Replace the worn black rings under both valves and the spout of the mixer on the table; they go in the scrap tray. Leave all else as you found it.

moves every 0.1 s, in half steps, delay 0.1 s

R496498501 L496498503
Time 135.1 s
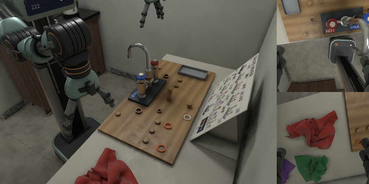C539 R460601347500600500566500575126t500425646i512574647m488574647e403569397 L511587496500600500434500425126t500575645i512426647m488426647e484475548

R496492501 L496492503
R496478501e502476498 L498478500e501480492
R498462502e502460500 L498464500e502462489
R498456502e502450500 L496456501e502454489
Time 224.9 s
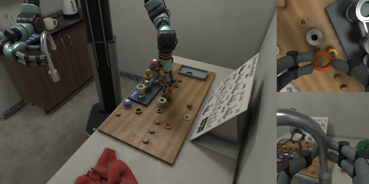C539 R409588409597517482481500402012t500485644i512515645m488514645e357588499 L524646442500600500452500588027t500523630i512479631m488478631e522590523

L432496516500464500500
L416500516500456500500
L410512517500454500500
L416520516500456500500
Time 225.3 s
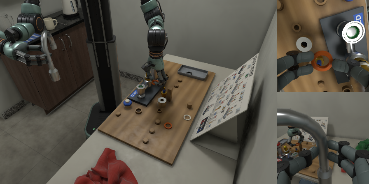C539 R409587409597517482481500402012t500485644i512515645m488514645e357588499 L511646445500600500433500574027t500523630i512479631m488478631e514594524

L429520514500464500500
L451516510500474500500
L475510508500486500500
hold
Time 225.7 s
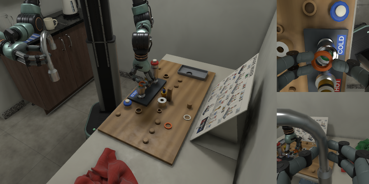C539 R409588409597517482481500402012t500485644i512515645m488514645e357588499 L496650447500600500416500554027t500523630i512479631m488478631e500599527

hold
hold
hold
hold
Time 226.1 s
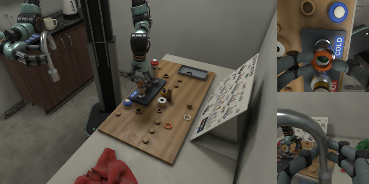C539 R409588409597517482481500402012t500485644i512515645m488514645e357588499 L496651447500600500415500552027t500523630i512479631m488478631e499599527

L500498502
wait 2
L499502506504500499500
L499508508506500499500
L499514506
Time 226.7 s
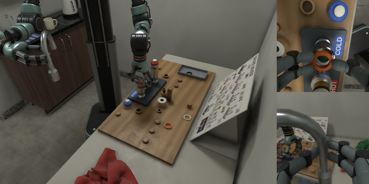C539 R409587409597517482481500402012t500485644i512515645m488514645e357588499 L496652448500600502415499552027t500523630i512479631m488478631e499599526

L499518504502500500500
L499512504
hold
hold
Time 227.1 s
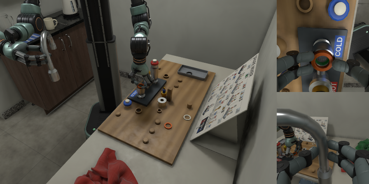C539 R409588409597517482481500402012t500485644i512515645m488514645e357588499 L496655448500600503415499552027t500523630i512479631m488478631e498600526

hold
Lt500494498i500505498m500506498
L500498502t500498499i500502499m500502499
L500496502t500501500i500499500m500499500
L500494502t500502500i500498500m500498500
Lt500504500i500496500m500496500
L500492502t500508500i500492500m500492500
L500484502m500494500
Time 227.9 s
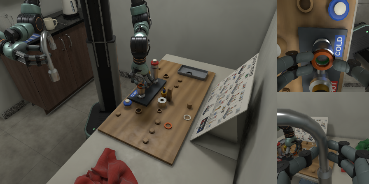C539 R409588409597517482481500402012t500485644i512515645m488514645e357588499 L496654448501600503415499552031t500525630i512477631m488476631e498600526

L498476502
L498480502
hold
hold
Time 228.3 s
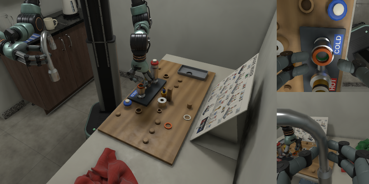C539 R409588409597517482481500402012t500485644i512515645m488514645e357588499 L496651448501600503415499552044t500531629i512471631m488470631e499599526

hold
Li500499500
Lt500504505i500494505m500495505
Lt500517514i500481514m500481514
Lt500533517i500466516m500466516
Lt500534511i500463510m500463510
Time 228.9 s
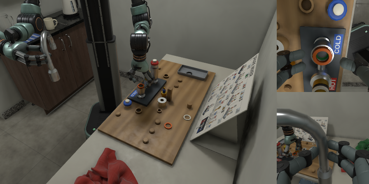C539 R409587409597517482481500402012t500485644i512515645m488514645e357588499 L496651448501600503415499552065t500541639i512459640m488459640e499599526

Lt500525503
Lt500515499i500487500m500487500
Li500496500
hold
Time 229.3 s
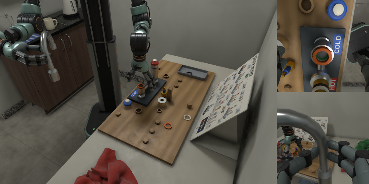C539 R409588409597517482481500402012t500485644i512515645m488514645e357588499 L496651448501600503415499552126t500574646i512426647m488426647e499599526

L500496502500498500500t500495500i500505500m500505500
L507480503496492501500t500488500i500512500m500512500
L517464505492482501500i500511500
L546468510494456499500t500490499i500511499m500510499
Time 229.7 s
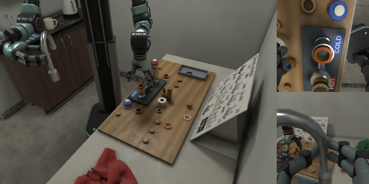C539 R409588409597517482481500402012t500485644i512515645m488514645e357588499 L497647448500600501412500547112t500565646i512436647m488436647e502599527

L573482512498430500500t500493499i500511499m500510499
L587492511500414500500t500494500i500511500m500511500
L587500511500412500500t500495500i500512500m500512500
L581520511500416500500t500494500i500513500m500512500
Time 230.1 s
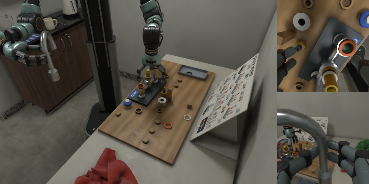C539 R409587409597517482481500402012t500485644i512515645m488514645e357588499 L511645450500600500400500500095t500558646i512447647m488446647e515594529

L571536510500426500500t500493500i500512500m500512500
L552546509500442500500t500492500i500512500m500512500
L536542508500460498500t500491500i500512500m500512500
L517524505500480498500t500491500i500512500m500512500
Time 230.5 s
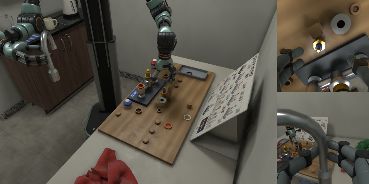C539 R409587409597517482481500402012t500485644i512515645m488514645e357588499 L526654452500600500413500451070t500549646i512463647m488462647e525589531

L505508503t500491500i500505500m500506500
L498498502498500500500t500491500i500505500m500505500
Lt500489500i500503500m500504500
Lt500492500i500501500m500501500
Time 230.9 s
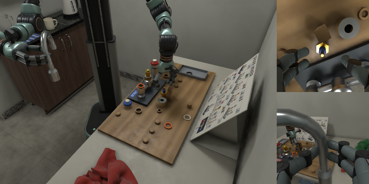C539 R409588409597517482481500402012t500485644i512515645m488514645e357588499 L527655452500600500415500448054t500540646i512469647m488469647e526589532

Lt500490498i500509498m500510498
Lt500497500i500501500m500501500
L498498502t500491498i500507499m500507499
L498504502500496500500t500499501i500497501m500497501
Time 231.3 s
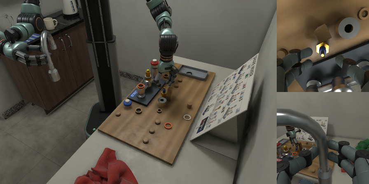C539 R409588409597517482481500402012t500485644i512515645m488514645e357588499 L527655452500600500415500448040t500531645i512474646m488474646e526589532

L500512502500494500500
L500530502
L498548502
L497556505
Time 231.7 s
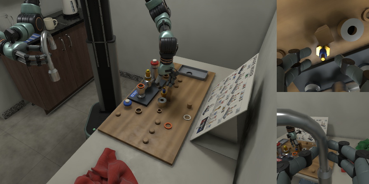C539 R409587409597517482481500402012t500485644i512515645m488514645e357588499 L527662452500600500416500446040t500529646i512472647m488472647e523591531

L498548502
L498530502
hold
hold
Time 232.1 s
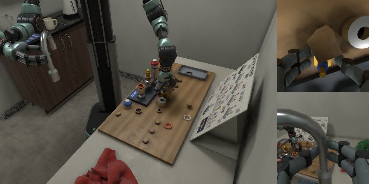C539 R409588409597517482481500402012t500485644i512515645m488514645e357588499 L527669452500600500416500446041t500530646i512472647m488472647e519592530

hold
Lt500495500i500504500m500505500
Lt500487500i500512500m500512500
Li500512500m500512500
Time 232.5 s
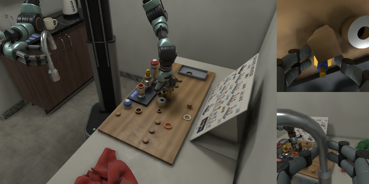C539 R409588409597517482481500402012t500485644i512515645m488514645e357588499 L527669452500600500416500446033t500525646i512475647m488475647e520592530

Lt500497500i500501500m500502500
Lt500489495i500507497m500508497
Lt500475487i500518492m500520491
Lt500464477i500529486m500530485
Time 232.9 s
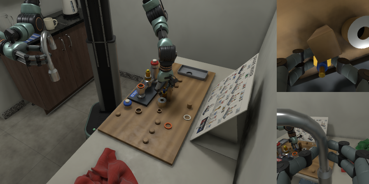C539 R409588409597517482481500402012t500485644i512515645m488514645e357588499 L527669452500600500416500446024t500520645i512479646m488479647e520592530

Lt500465478m500531485
L498494502t500465479i500528487m500532484
L494476501500498500500t500471485i500523491m500530487
L488456500500494498500t500476489i500519493m500525490
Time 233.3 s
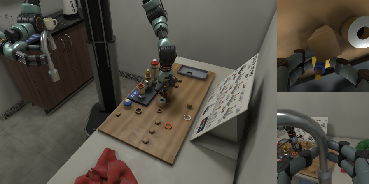C539 R409588409597517482481500402012t500485644i512515645m488514645e357588499 L527669452500600500416500446020t500517643i512482645m488479646e520592530

L471434499500488498500
L451420498500482500500t500474488i500520492m500526489
L438414494500478500500t500470484i500523490m500529487
L432414493500474500500t500467481i500526489m500532485
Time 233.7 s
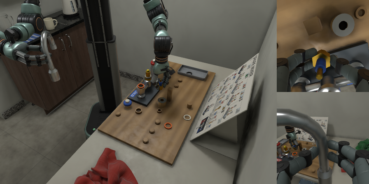C539 R409587409597517482481500402012t500485644i512515645m488514645e357588499 L518652451501600500423500436020t500518644i512482645m488479647e520592531

L432414493500474500500t500466480i500527488m500533484
L432422493500474502500
L436456493500474502500
L436488495500476500500
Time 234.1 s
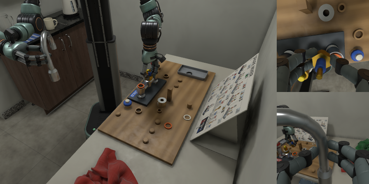C539 R409588409597517482481500402012t500485644i512515645m488514645e357588499 L504638449500600500437500422020t500518644i512483645m488479646e512596527

L449520497500480500500
L463534498500486500500
L482526501
hold
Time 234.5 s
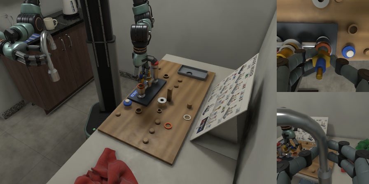C539 R409588409597517482481500402012t500485644i512515645m488514645e357588499 L496643448500600500445500416020t500518644i512483645m488479646e502599527

hold
hold
L502504500508500501500
L501510496514500500500
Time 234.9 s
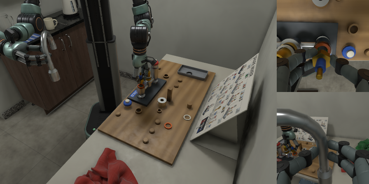C539 R409587409597517482481500402012t500485644i512515645m488514645e357588499 L496644448500600500445500416020t500518644i512483645m488479646e501599527

L499516496510500500500
L498522500
L501520504
L501516504
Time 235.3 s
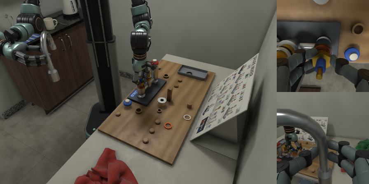C539 R409588409597517482481500402012t500485644i512515645m488514645e357588499 L496649447500600507445506416020t500518644i512483645m488479646e499599523

L501508504
Li500525489m500534483
hold
hold
L499500504500538500500
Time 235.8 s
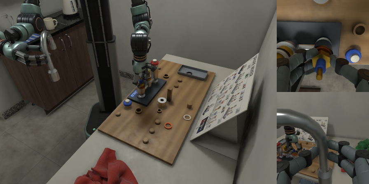C539 R409588409597517482481500402012t500485644i512515645m488514645e357588499 L496650447500600506445505416019t500518644i512484645m488480646e499599523

L497500505500576500500
L497500505500600500500
L497500505500612500500
L497500507500616500500
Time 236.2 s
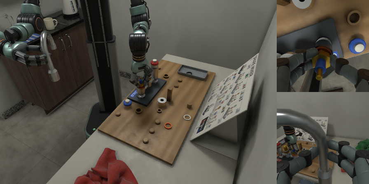C539 R409588409597517482481500402012t500485644i512515645m488514645e357588499 L496650447503600506415505448019t500518644i512484645m488480646e497599524

L499500506500618500500
L499500508500616500500
L501500508500618500500
L501500508500622500500
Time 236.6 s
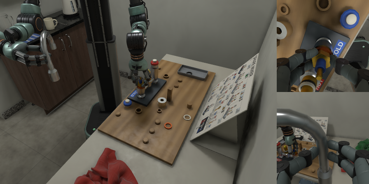C539 R409588409597517482481500402012t500485644i512515645m488514645e357588499 L495650448506600501408506540019t500518644i512484645m488480646e496600528

L503500508500622500500
L503500508500620500500
L505500505500622500500
L505500505500622500500
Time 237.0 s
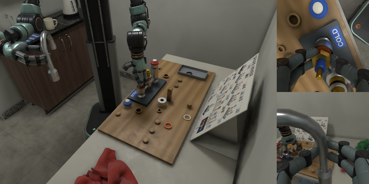C539 R409588409597517482481500402012t500485644i512515645m488514645e357588499 L495650449505600496462506592019t500517644i512484645m488480646e497600530

L507500505500624500500
L507500503500622500500
L507500503500622500500
L506500501500620498500
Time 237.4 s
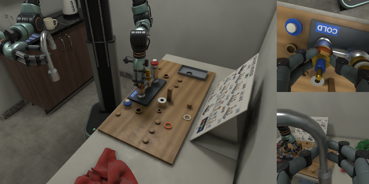C539 R409587409597517482481500402012t500485644i512515645m488514645e357588499 L496650449500600494547506588019t500517644i512484645m488480646e501600532

Rt500532481i500471485 L506500499500616498500t500467481m500534481
L506500499500616500500
L504500499500614500500
L504500497500616500500
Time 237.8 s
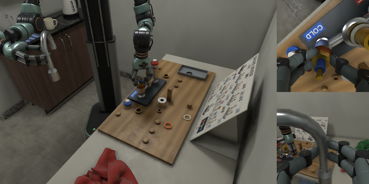C539 R409587409597517482481500402012t500485644i512515645m488514645e357588499 L496650449495600496597506523019t500518644i512484645m488480646e505599531

L504500497500616500500
L502500498500618500500
L502500498500616500500
L500500498500612500500
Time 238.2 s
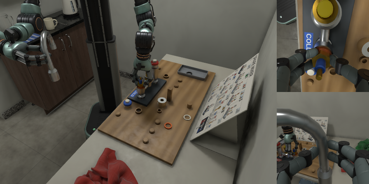C539 R409587409597517482481500402012t500485644i512515645m488514645e357588499 L497650448494600502575506434019t500518644i512484645m488480646e504598526

L500500498498602500500
L500500498498576500500
L500500500500538500500
L500500500500512500500
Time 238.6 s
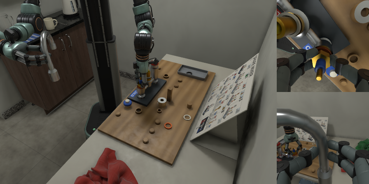C539 R409587409597517482481500402012t500485644i512515645m488514645e357588499 L497650448495600505524506403019t500517644i512484645m488480646e503598525

hold
hold
L500500502500496500500t500481492i500514495m500521492
L500500502500494500500t500498500i500502500m500502500
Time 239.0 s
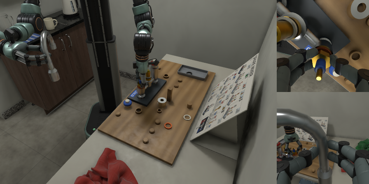C539 R409587409597517482481500402012t500485644i512515645m488514645e357588499 L497650448496600505519506402019t500518644i512484645m488480646e502598524

L500500502500494500500t500501500i500499500m500499500
L500500502500488500500t500502500i500498500m500498500
L500500502500464500500t500503500i500497500m500497500
L501500504498434500500t500507500i500491500m500494500
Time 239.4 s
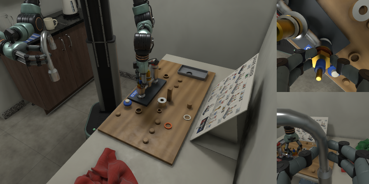C539 R409588409597517482481500402012t500485644i512515645m488514645e357588499 L497650448496600505526506404024t500520644i512482646m488477647e502598524

L499498504498408500500t500509500i500489500m500493499
L499496506500390500500t500507501i500489501
L499496506500384500500i500495501m500499500
L499498506500382500500i500499501
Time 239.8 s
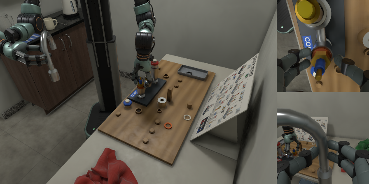C539 R409587409597517482481500402012t500485644i512515645m488514645e357588499 L497650448494600501581506442041t500528645i512471646m488470646e504598527

L499498504500382500500i500501500
L499498504500384500500
L497496505500382500500
L495496505500382500500
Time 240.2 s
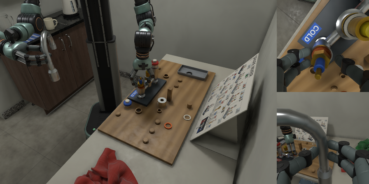C539 R409588409597517482481500402012t500485644i512515645m488514645e357588499 L497650449495600496597506524041t500529645i512471647m488471647e505599530

L495498505500384498500
L496498503500384500500
L496498501500384500500
L496498501500382500500
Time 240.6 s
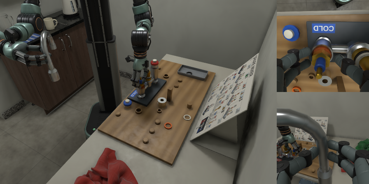C539 R409587409597517482481500402012t500485644i512515645m488514645e357588499 L496650449500600494546505589041t500529645i512471647m488471647e502600532

L498498500500382500500
L498496500500382500500
L498496500500380498500
L500496500500382498500
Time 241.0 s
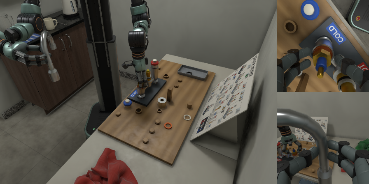C539 R409588409597517482481500402012t500485644i512515645m488514645e357588499 L496650449505600497463505593041t500529645i512471647m488471647e498600530

L500498500498382500500
L498498502498384500500
L500498502500380500500
L500496500500382500500
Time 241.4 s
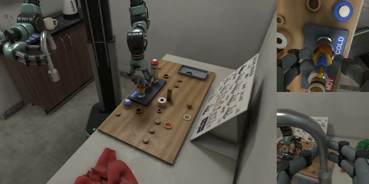C539 R409587409597517482481500402012t500485644i512515645m488514645e357588499 L496650448506600502403505523041t500529645i512471647m488471647e496600527

L502498500500382500500
L500498502500384500500
L502498502500394500500
L502496502500412500500
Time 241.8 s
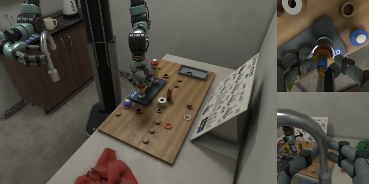C539 R409588409597517482481500402012t500485644i512515645m488514645e357588499 L496649448502600506417505444041t500529645i512471647m488471647e498599524

L500496502500448498500
L498498502500480498500
hold
hold
